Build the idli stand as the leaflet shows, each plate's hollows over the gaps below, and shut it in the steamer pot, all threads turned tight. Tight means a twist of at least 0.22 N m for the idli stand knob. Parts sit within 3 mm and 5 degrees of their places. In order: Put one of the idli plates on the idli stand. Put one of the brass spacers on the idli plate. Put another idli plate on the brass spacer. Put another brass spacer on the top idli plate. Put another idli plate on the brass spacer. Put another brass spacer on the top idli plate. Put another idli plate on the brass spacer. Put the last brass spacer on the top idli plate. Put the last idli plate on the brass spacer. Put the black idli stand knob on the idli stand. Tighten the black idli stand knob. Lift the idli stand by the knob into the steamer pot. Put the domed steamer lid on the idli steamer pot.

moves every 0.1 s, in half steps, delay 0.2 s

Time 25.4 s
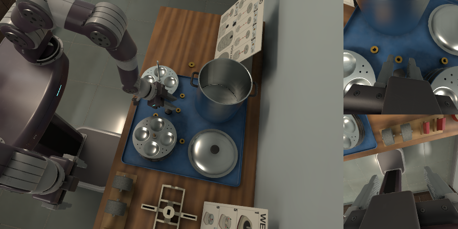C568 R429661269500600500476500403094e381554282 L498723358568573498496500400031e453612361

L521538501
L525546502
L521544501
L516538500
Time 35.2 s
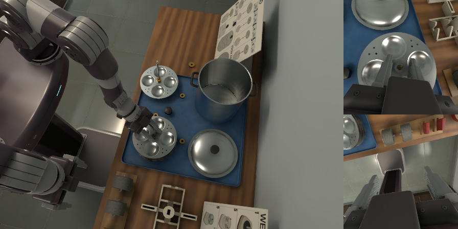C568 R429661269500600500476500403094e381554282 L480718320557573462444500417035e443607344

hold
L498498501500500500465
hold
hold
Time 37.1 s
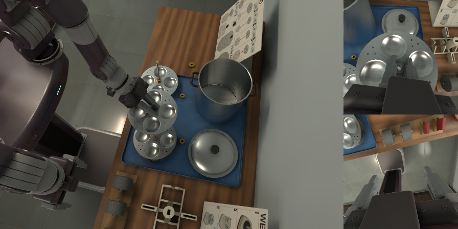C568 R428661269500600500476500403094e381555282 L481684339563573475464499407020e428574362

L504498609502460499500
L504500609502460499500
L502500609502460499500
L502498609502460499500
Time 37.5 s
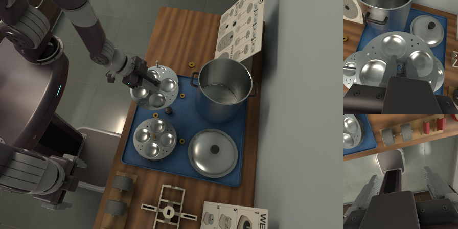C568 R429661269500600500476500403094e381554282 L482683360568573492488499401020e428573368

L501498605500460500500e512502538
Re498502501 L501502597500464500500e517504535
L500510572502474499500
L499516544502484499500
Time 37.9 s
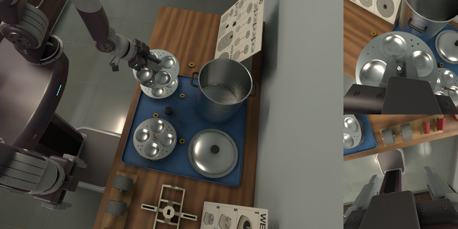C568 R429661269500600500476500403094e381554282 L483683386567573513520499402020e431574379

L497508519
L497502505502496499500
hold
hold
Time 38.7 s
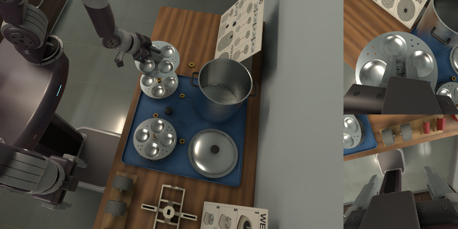C568 R429661269500600500476500403094e381555282 L484686394565573521531500405020e434576381

L498508499
L498508499
L496510501
L496510501
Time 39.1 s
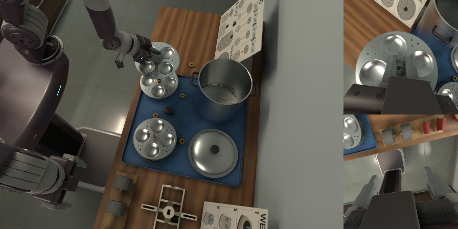C568 R429661269500600500476500403094e381555282 L483688394565573521531500405020e435578381

L498508501
L498504499
hold
hold
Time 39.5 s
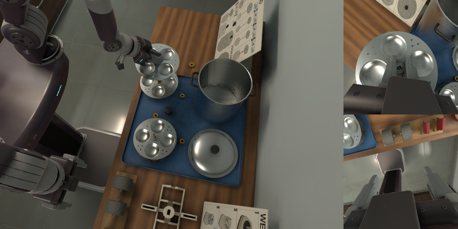C568 R429661269500600500476500403094e381555282 L483691394565573521531500405020e437580381

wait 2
L498518501
L498540501
L498562501
L498580501
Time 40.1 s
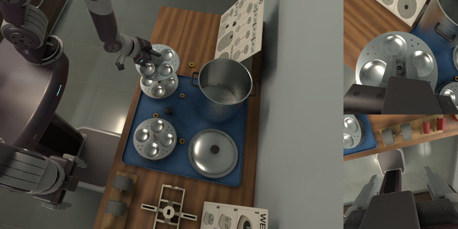C568 R428661269500600500476500403094e381555282 L483693394565573521531500405020e438582381

L496590499
L496588499
L496570499
L496546499
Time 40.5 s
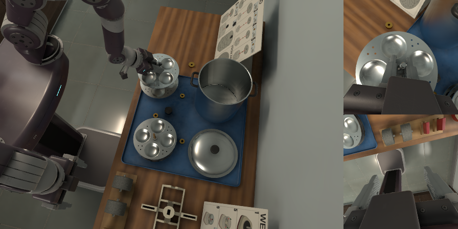C568 R429661269500600500476500403094e381555282 L484710394565573521531500405020e448599381

L496522499
L496506499500500500514
hold
hold
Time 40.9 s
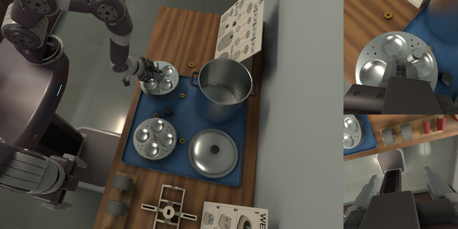C568 R429661269500600500476500403094e381555282 L484722394565573521531500405020e452611382

hold
hold
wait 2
L480488495
L464478489
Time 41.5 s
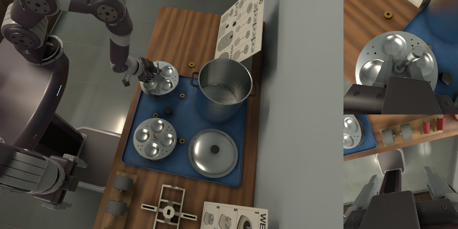C568 R429661269500600500476500403094e381555282 L483722394565573521531500405034e452611381

L452460484
L449442480500498500495
L471420485500494500500
L497404488500488500500
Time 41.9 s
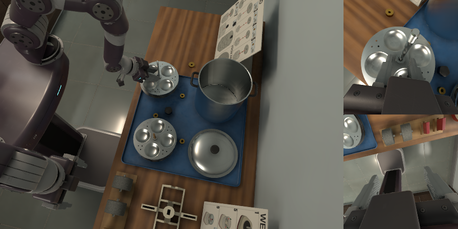C568 R429661269500600500476500403094e381555282 L477717392565573521531500405034e450607379

L524406488500480500500
L539416484500472500500
L548436479500466500500
L551460474498462501500
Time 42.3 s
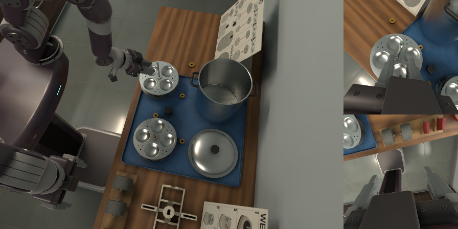C568 R428661269500600500476500403094e381555282 L475698388563573527539500408029e441587373

L555478473498462501500
L553490474500464500500
L551500474500464500500
L549510475498462501500
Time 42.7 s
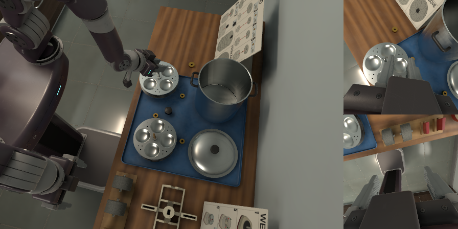C568 R428661269500600500476500403094e381555282 L486688383553574542562499422029e438579364

L549528475498462501500
L547548475500464500500
L540572479500470500500
L531590486500476500500
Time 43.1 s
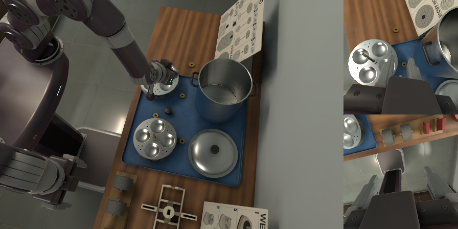C568 R428661269500600500476500403094e381555282 L498691377538575554582500443029e446587356

L520598491499484498500
L511596495499492498500
L506576498499496498500
L502552499
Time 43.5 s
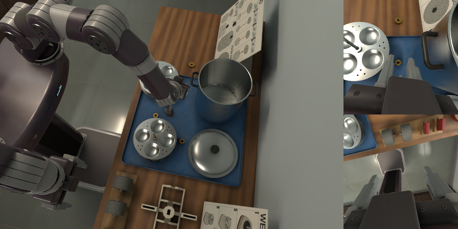C568 R429661269500600500476500403094e380555283 L506710373526575561591501460029e456609351

L500526500498500499500
L499506502
L499498502499500498500
hold
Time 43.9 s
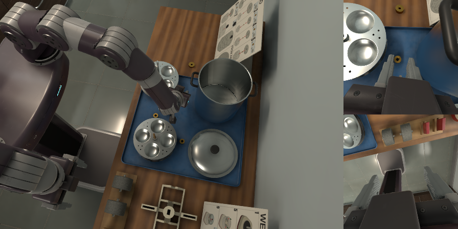C568 R428661269500600500476500403094e380555283 L507723373525575561592501462029e458621350

hold
L500508506500498500500
L499522513502494499500
L501538518503490497500
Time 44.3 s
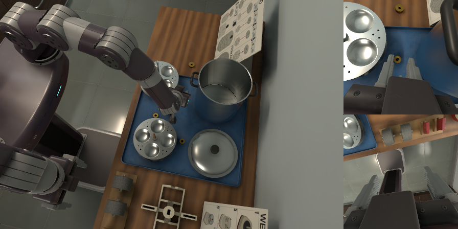C568 R428661269500600500476500403094e381555283 L507723373525575561592500462029e458621350

L502548522503488497500
L501546520502492499500
L503540518
L502532514
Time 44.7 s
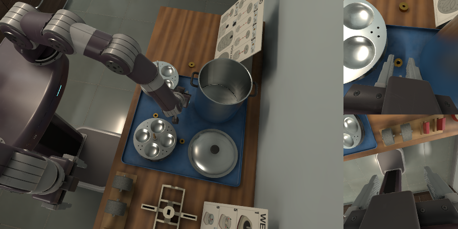C568 R429661269500600500476500403094e381555283 L508732377521573565595500469029e460633352

L501524510499500498500
L500512506
L499504502
hold
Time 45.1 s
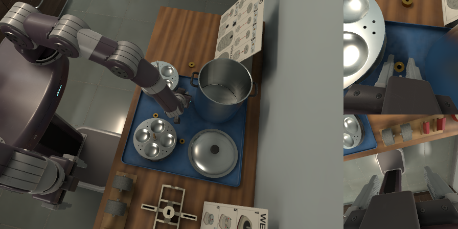C568 R428661269500600500476500403094e380555283 L508739380520573565595500470029e460639354

hold
L498498501500500500471
hold
hold
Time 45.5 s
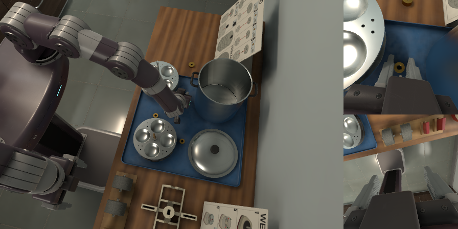C568 R429661269500600500476500403094e381555283 L508739380521573565595500470027e460639354

hold
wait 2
L497482495500506500500
L495462489500512500500
L493438481500518500500
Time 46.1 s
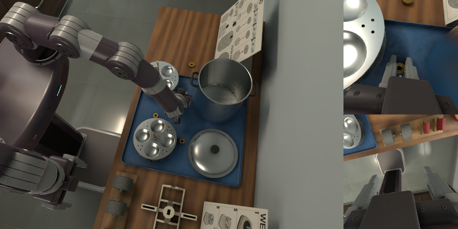C568 R429661269500600500476500403094e381555283 L508739380521573565595500470020e460639354

L490418476500524500500
L487406474500528500500
L485406481501530502500
L480414495502532501500
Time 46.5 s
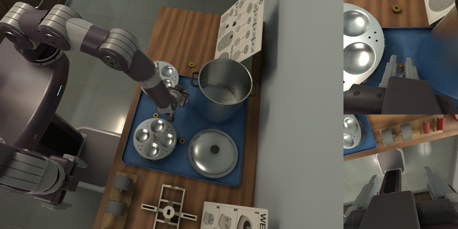C568 R429661269500600500476500403094e381555283 L507725375532573560589499454020e459624352

L474424511502534499500
L469432523500534500500
L465440532501532502500
L463446539501534502500
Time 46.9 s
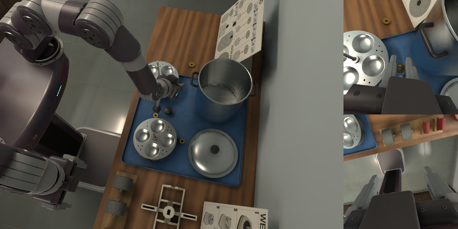C568 R429661269500600500476500403094e381555282 L503706375547573550574499433020e452602353

L460450544500534500500
L458452544500534500500
L458454544500534500500
L458458544500532500500e463456563
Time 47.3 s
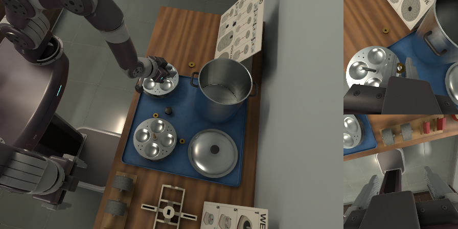C568 R428661269500600500476500403094e381555282 L494695383558573536554499416020e445587364

L459466542500528500500e466466561
L466486529500518500500e480484540
L474504519500510500500e494502524
L486504510e501504510
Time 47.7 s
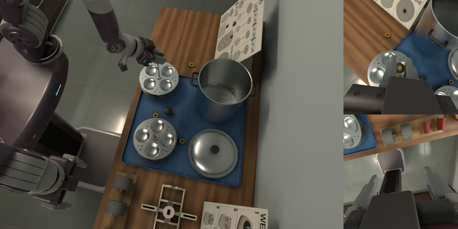C568 R428661269500600500476500403094e381554282 L486687392565573522533499406020e436577378

Le502502501
hold
hold
L498500501
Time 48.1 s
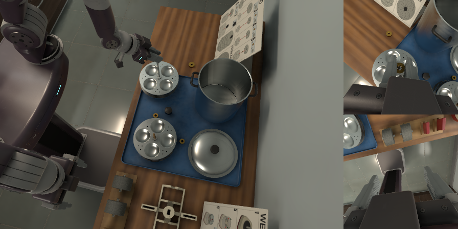C568 R429661269500600500476500403094e381554282 L483688394565573520530499405020e435577381

L498504499
L498506499
L498508499
L498510501
L498510501
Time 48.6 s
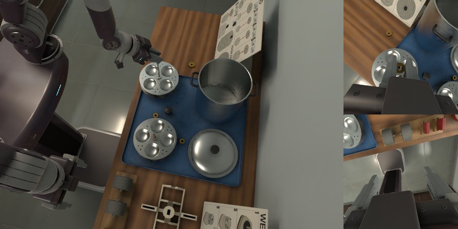C568 R429661269500600500476500403094e381554282 L483689394565573520530499405020e436578381

L498508501
L498506499
hold
hold
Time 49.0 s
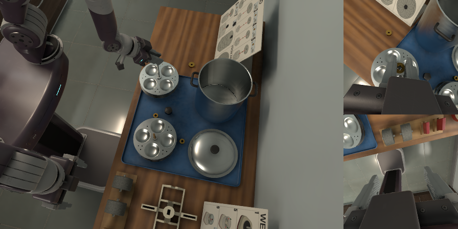C568 R429661269500600500476500403094e381554282 L483692394565573520530499405020e438581381

hold
hold
hold
L496498499
L495498497
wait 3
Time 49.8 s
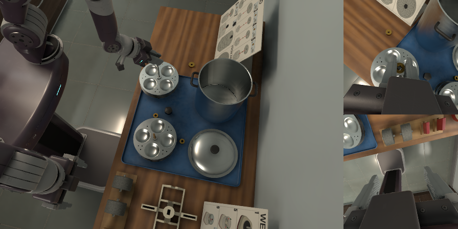C568 R429661269500600500476500403094e381554282 L483692393565573520530499405020e438581381

L496514499
L496534499
L498556501
L498574501
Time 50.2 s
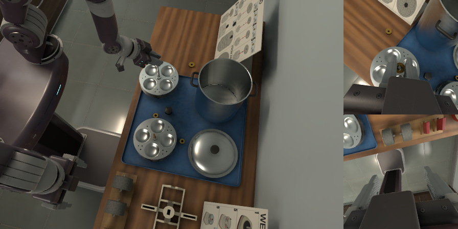C568 R428661269500600500476500403094e381554282 L483695393565573520530499405020e439582381

L498580499
L496578499
L496560499
L496540499
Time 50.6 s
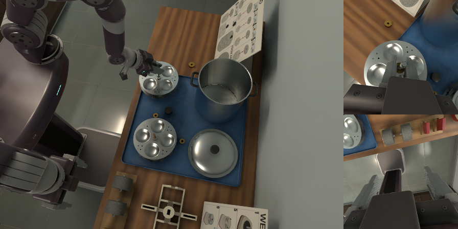C568 R429661269500600500476500403094e381554282 L483711393565573520530499405020e448598382

L496520499
L496506499500500500513
hold
L498498499
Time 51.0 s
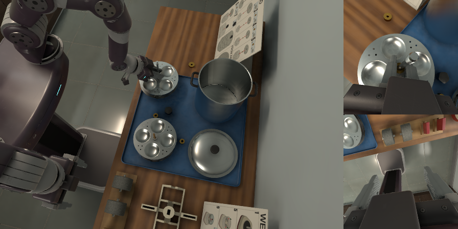C568 R429661269500600500476500403094e381554282 L483719393565573520530499405020e451608382

hold
hold
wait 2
L480488495
L462480487
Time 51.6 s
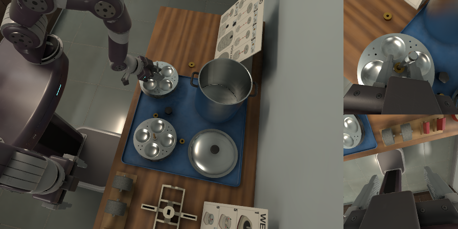C568 R429661269500600500476500403094e381554282 L483719393565573520530499405033e451608382

L452474473
L447472456502502499500
L460478428502504499500
L477488405500504500500
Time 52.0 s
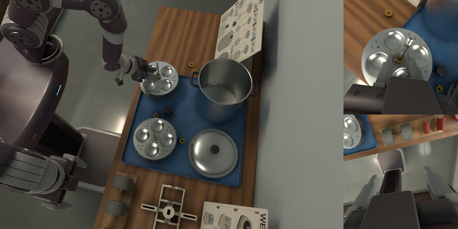C568 R429661269500600500476500403094e381554282 L476716390565573520530499405033e449605378

L489494395500506500500
L495498394500506500500
L495498394500506500500
L495498392500506500500
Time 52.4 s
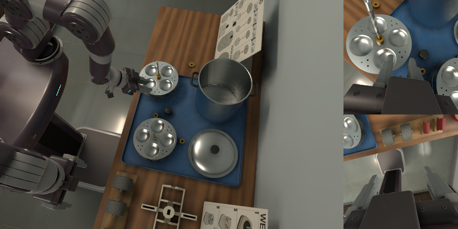C568 R429661269500600500476500403094e381554282 L470713368566573518527500404033e441603349

L495498394500506500500
L496498396498506501500
L497498395498506501500
L502500396498506501500
